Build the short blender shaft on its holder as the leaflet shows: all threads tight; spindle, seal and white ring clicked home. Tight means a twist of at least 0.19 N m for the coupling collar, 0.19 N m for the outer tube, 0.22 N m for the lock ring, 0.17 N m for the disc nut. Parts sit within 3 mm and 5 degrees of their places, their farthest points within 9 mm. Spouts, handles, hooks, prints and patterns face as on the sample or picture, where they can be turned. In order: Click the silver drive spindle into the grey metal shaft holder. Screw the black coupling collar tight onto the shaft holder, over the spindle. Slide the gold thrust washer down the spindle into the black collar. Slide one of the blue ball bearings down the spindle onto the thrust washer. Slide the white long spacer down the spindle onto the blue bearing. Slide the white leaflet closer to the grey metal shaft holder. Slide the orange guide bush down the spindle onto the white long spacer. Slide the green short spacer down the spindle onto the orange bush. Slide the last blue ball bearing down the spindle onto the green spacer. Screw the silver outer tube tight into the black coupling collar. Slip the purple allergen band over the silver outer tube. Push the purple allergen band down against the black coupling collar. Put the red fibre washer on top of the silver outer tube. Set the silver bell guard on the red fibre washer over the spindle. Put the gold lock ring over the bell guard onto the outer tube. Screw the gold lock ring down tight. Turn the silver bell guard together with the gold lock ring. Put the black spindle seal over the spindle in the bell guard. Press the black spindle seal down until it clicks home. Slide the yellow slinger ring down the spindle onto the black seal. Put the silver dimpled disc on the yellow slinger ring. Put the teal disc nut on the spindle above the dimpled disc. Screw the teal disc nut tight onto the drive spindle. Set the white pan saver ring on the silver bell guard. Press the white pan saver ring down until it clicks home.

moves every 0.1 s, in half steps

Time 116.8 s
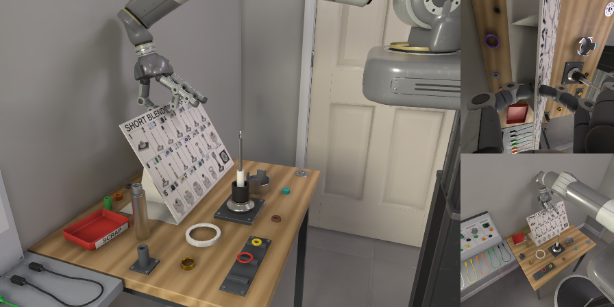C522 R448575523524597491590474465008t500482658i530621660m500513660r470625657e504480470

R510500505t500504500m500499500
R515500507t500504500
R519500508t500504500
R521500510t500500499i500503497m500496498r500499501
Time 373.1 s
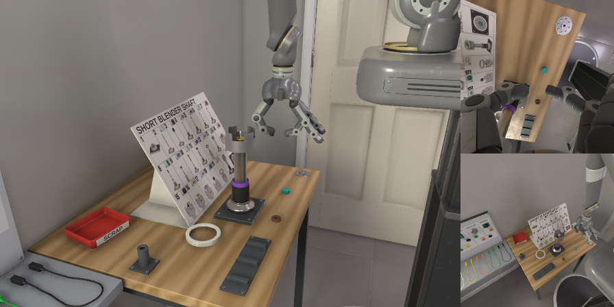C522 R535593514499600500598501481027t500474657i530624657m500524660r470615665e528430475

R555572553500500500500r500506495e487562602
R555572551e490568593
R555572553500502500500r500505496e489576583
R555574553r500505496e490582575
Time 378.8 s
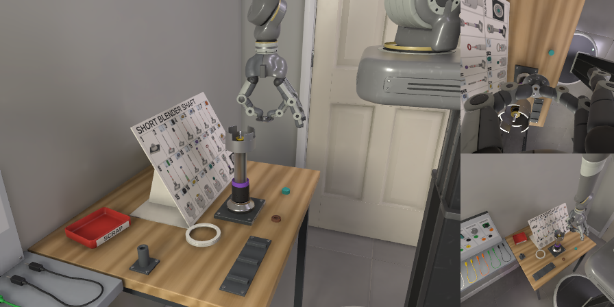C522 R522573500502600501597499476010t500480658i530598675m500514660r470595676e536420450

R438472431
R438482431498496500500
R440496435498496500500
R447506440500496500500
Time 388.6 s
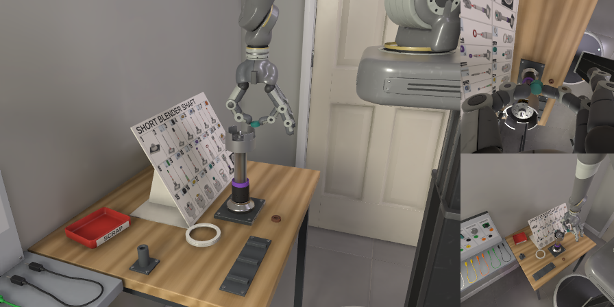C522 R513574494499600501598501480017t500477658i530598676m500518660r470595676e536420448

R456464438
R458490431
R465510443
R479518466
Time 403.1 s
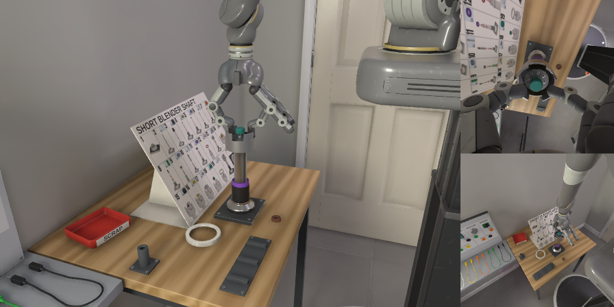C522 R504572478500600501598501481033t500471658i530624657m500527660r470625657e537421433

R498464500
R498464502498500498500
R498474502
R498484502
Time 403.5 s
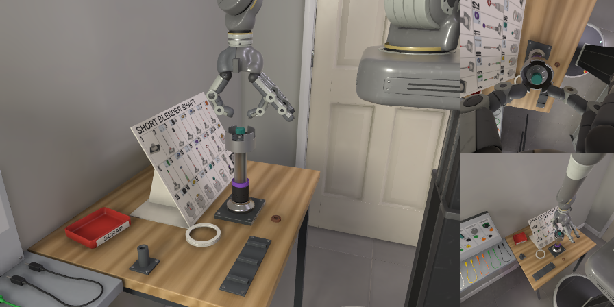C522 R503565478500600500598500481033t500471658i530625657m500527660r470624657e541418432

hold
hold
hold
hold
Rt500498503m500502502
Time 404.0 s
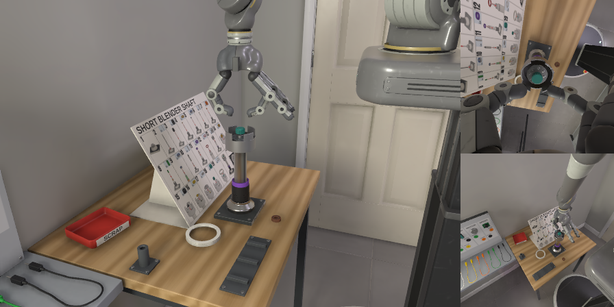C522 R503565478500600500598500481034t500471658i530625657m500527661r470624657e542418432

Rt500485514m500516512
Rt500465520m500539519
Rt500446516m500549516
Rt500452506m500542506
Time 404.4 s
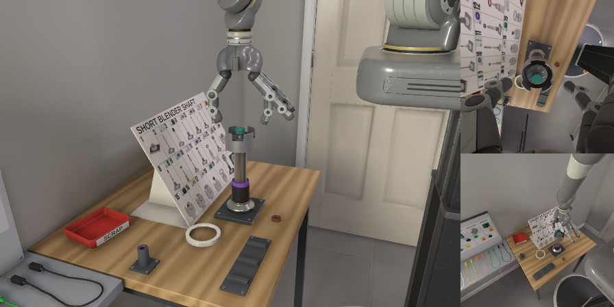C522 R503565478500600500598500481116t500431679i530625657m500570680r470624657e542418432

Rm500529499
Rt500485497
hold
Rt500497499
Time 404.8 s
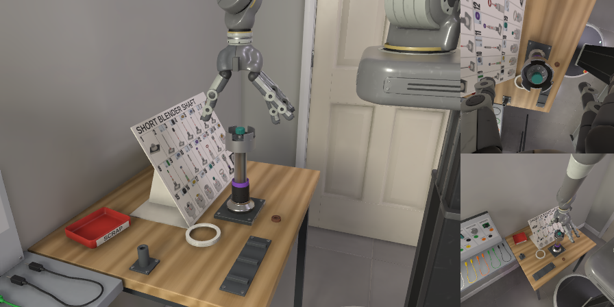C522 R503565478500600500598500481153t500408676i530625657m500591678r470624657e542418432

R500500500500488500500t500507500m500491500
R500500500500466500500t500511500m500488500
R500500500500442500500t500511499m500490499
R500500502500418500500t500509499m500491499
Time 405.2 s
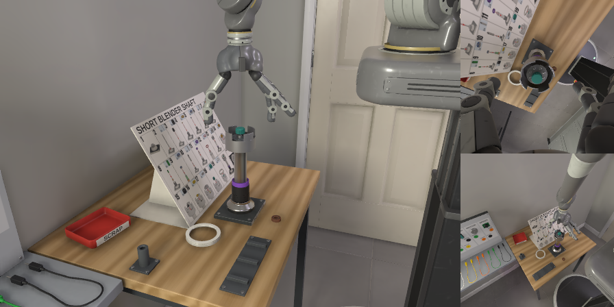C522 R503565478500600500599500514136t500419676i530625657m500579678r470624657e543417434

R500498502500406500500t500507499m500490499
R500498502500404500500t500507500m500489500
R500500500500404500500t500507500m500488500
R502500500500404500500t500507500m500488500
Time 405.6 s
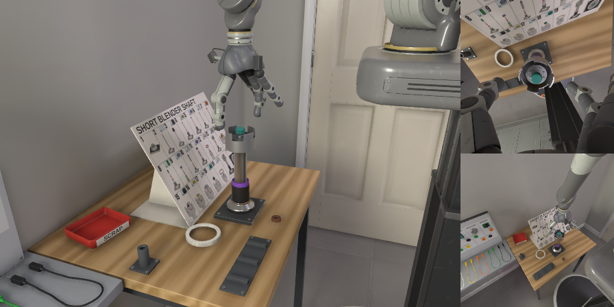C522 R503565479500600501562499578115t500427676i530625657m500565678r470624657e545414441

R500500502500404500500t500507500m500488500
R500500502498402500500t500507499m500488500
R500500502498404500500t500508499m500488500
R500500502500404502500t500509500m500488500
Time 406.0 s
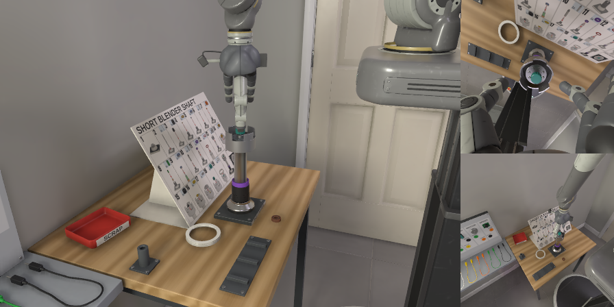C522 R503565479500600500492500600092t500435676i530625657m500551678r470624657e547413448

R500500500500414502500t500509500m500488500
R500498500500432500500t500510500m500488500
R500498500500456500500t500510500m500488500
R500500500500482500500t500509500m500488500
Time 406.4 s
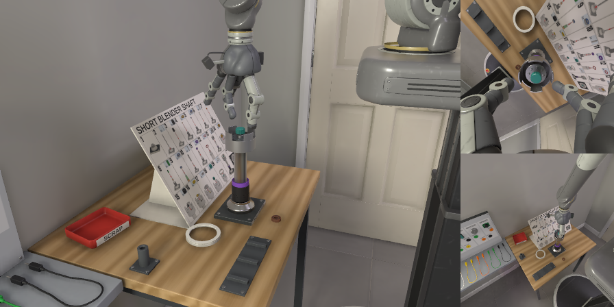C522 R503565479499600500449500586068t500446676i530625657m500537678r470624657e548412453

Rt500511500m500488500
R500500500500500500500t500512500m500489500
Rt500512500m500495500
Rt500512500m500496500
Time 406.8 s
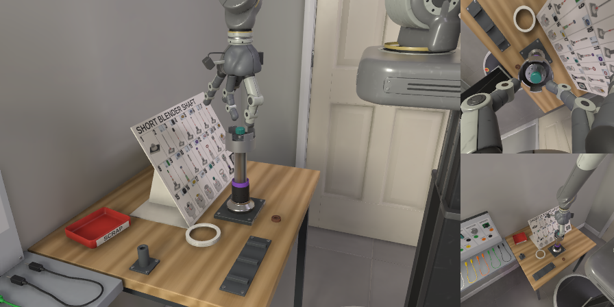C522 R503565479499600500449500586045t500458676i530625657m500526678r470624657e548412453

Rt500512500
Rt500512500
Rt500503499m500495499
Rt500512496i500495504m500480492r500498502
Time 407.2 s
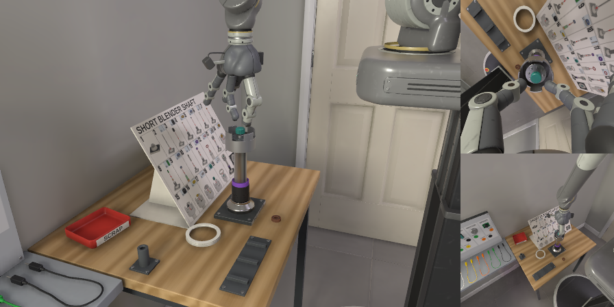C522 R503565479499600500449500586031t500468676i530625657m500522678r470624657e548412453

Rt500505500i500501500m500501500r500500499
Rt500511498i500497503m500490497r500498501
Rt500500502i500502498m500511504r500502498
Ri500501499
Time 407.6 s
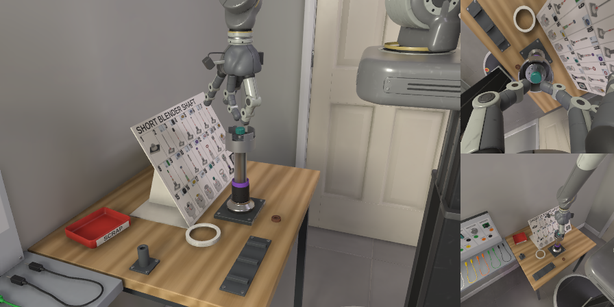C522 R503565479499600500449500586019t500476675i530623658m500517676r470620661e548412453

R500504500r500505496
R500512500r500505496
R498520500r500503497
R498522500m500501500r500501499
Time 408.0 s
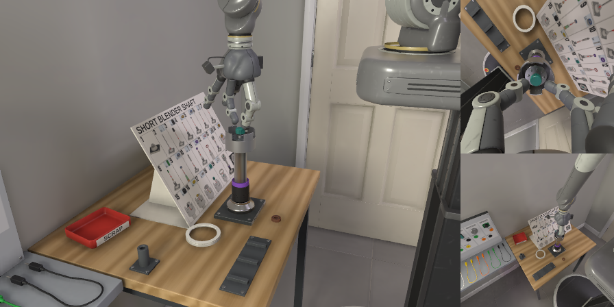C522 R503568479499600500449500586027t500474676i530624657m500524678r470624658e546413453

R500522500r500501499
R500518500500500500500
R500514500
hold
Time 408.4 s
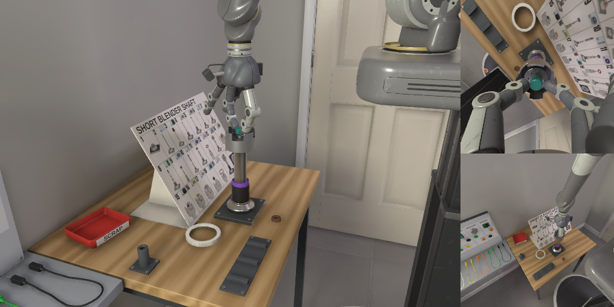C522 R503572479500600500449500586027t500473676i530624657m500523677r470623659e543415454

hold
Rm500502501
Rt500505500m500497501
Rm500496501
Rt500502500m500496500
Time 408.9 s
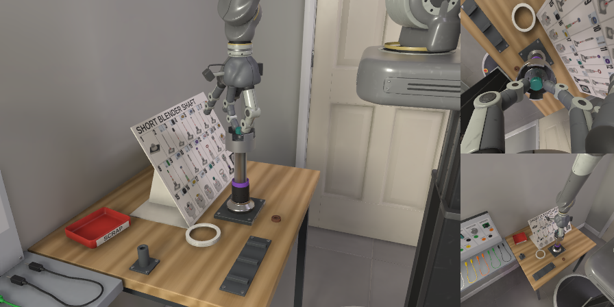C522 R503572479500600500449500586022t500475676i530624657m500521678r470623659e543415454

Rt500500499m500494500
Rt500503499m500497499
Rt500508498i500497503m500492497r500499500
Rt500512496i500493506m500487494r500496504
Rt500513496m500485494r500492506
Ri500492506m500485494r500492506
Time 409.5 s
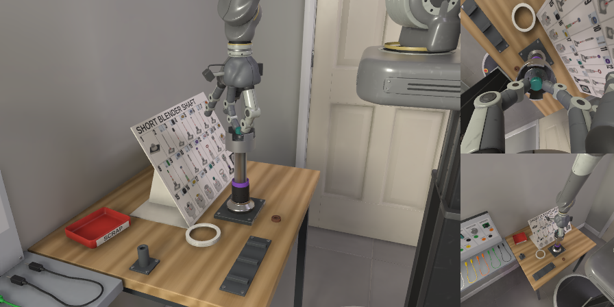C522 R503572479500600500449500586019t500476676i530619662m500518678r470618663e542415454

R498502502i500492506r500492506
Ri500492506r500492505
Ri500492505r500492505
Ri500492505r500494504
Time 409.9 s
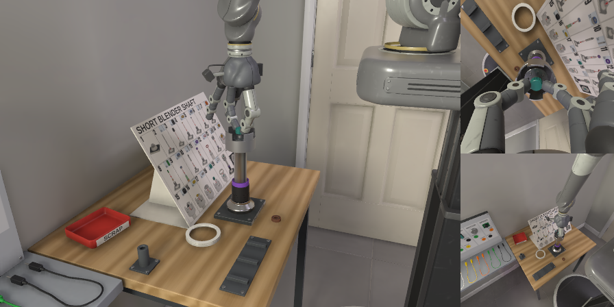C522 R503572479500600500449500586019t500476676i530610668m500518678r470607670e542415454

Ri500492505r500493504
Ri500492505
R500502500500510500500i500492504r500497502
R500502502500534500500i500495502r500497501
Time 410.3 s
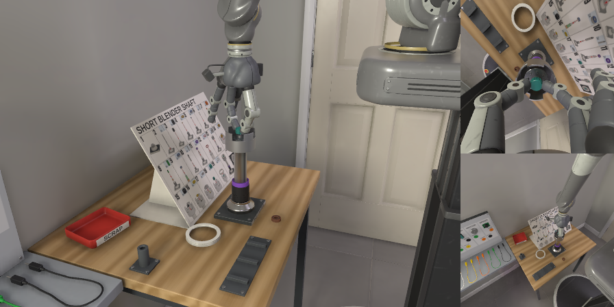C522 R503572479500600500452500588019t500476676i530601674m500518678r470601674e542415454

R500502502500560500500
R500502500500588500500i500496501r500499500
R500502500500606500500r500497501
R500502502500610500500
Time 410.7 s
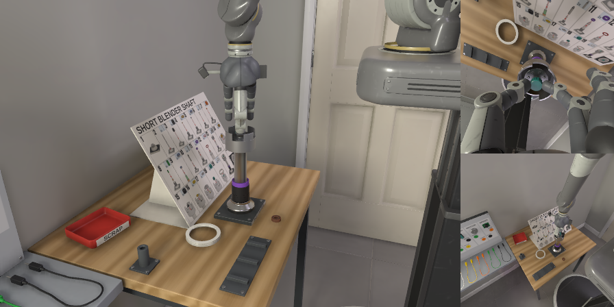C522 R503572479500600500511500599019t500476676i530595676m500518678r470599675e541416449

R500502502500610500500r500496502
R500502500500612500500
R500502500500612500500
R500502500500610498500
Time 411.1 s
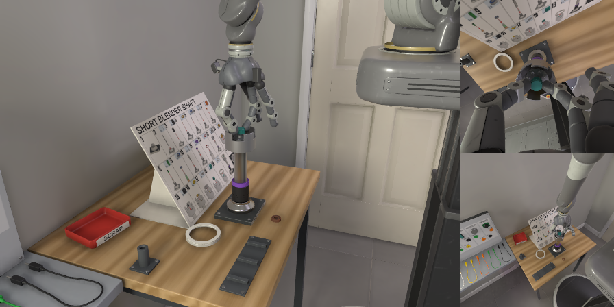C522 R503572479499600500582501557019t500477676i530594676m500518678r470595676e539418441

R500502500500610498500
R500502500500608500500
R500502500500606500500
R500502500500606500500
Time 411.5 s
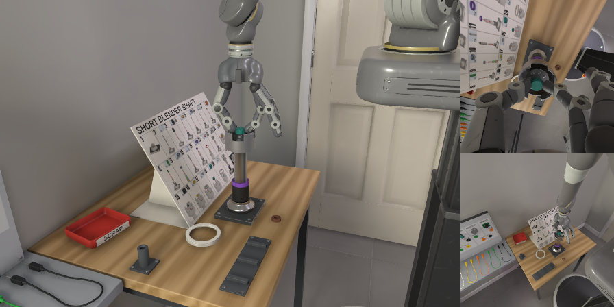C522 R503572478499600499598500479019t500477676i530594676m500519678r470595676e536421434

R500502500500606498500e488522457
R500502500500604498500e486526451
R498502500500602500500
R500502500500602500500
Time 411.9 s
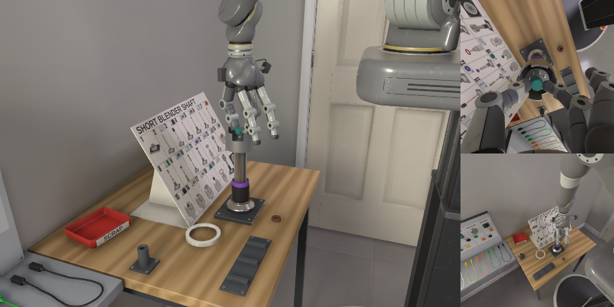C522 R503572478499600500553500415019t500477676i530594676m500519678r470595676e534426425

R500502500500600500500
R498502500500598498500
R498502500500598498500
R498502500500596500500
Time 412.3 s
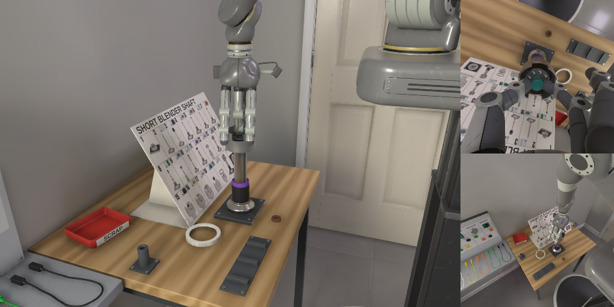C522 R503572478500600500480500402019t500477676i530594676m500519678r470595676e533429420

R498502502500596500500
R498502500500596500500
R498502500500594500500
R498502502500596500500
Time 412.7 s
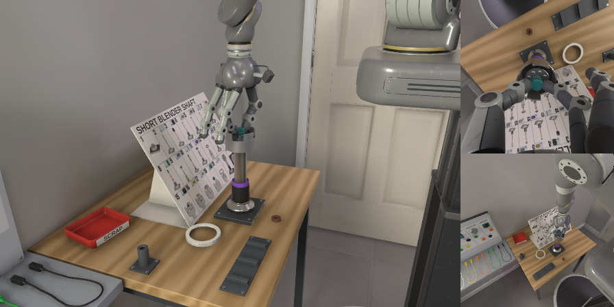C522 R503572478500600500420500441019t500477676i530594676m500519678r470595676e532432416

R498502502498596500500
R498502502500596500500
R498502502500588500500
R498502502500572500500e495512488
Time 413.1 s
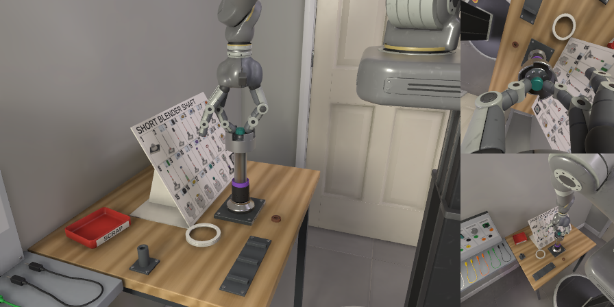C522 R503572479500600500400500508019t500477676i530594676m500519678r470595676e531434413

R498502502500550500500
hold
R498502502500504502500
hold
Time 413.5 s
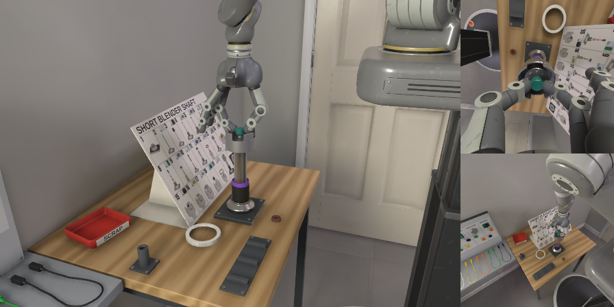C522 R503572479500600500405500530019t500477676i530594676m500519678r470595676e531435412

hold
Rt500506498m500492497
Rt500500501m500499500
Rt500499500m500501500
Rt500498500m500502500
Rm500502500
Ri500502499m500502500r500502499
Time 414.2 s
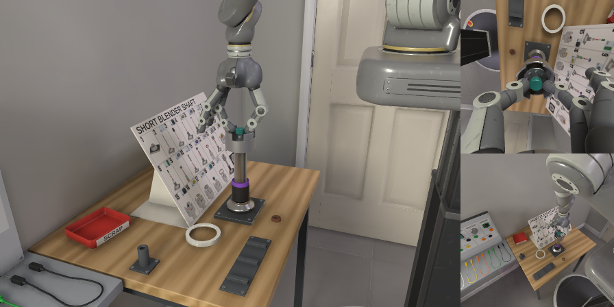C522 R503572479499600500405499530024t500474676i530594676m500521678r470595676e531435413

R500494500i500504498r500504498
R500484500t500501499
R500482500500486500500
R500490498500462498500i500503499r500503499
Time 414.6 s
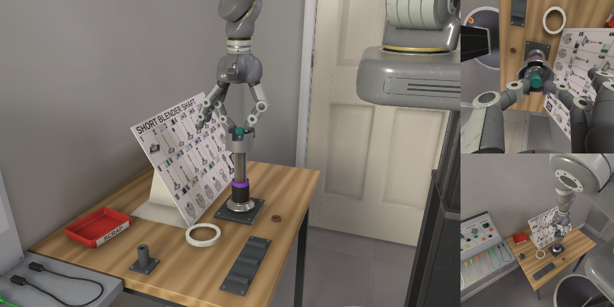C522 R503569479499600500402499522024t500475676i530598674m500522678r470599675e532433412

R500498498500438498500i500512494r500514492e503486516
R500500500500420500500i500515491m500501500r500516490
R502500500500408500500i500519488r500519487
R502500500500404500500i500516489r500514490
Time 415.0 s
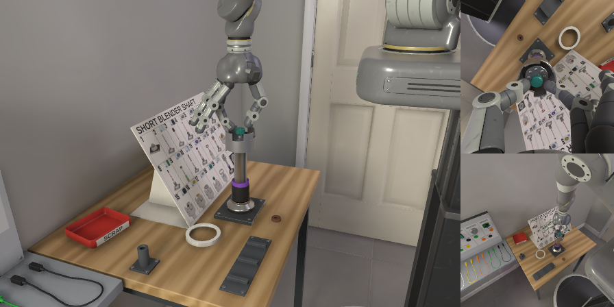C522 R503569479500600500408500460025t500475675i530615664m500523678r470617663e533430416

R502500498500404500500i500511492r500509492
R500500498500402500500i500506495r500504496
R502500500500400500500r500504496
R502498500500400500500r500505496
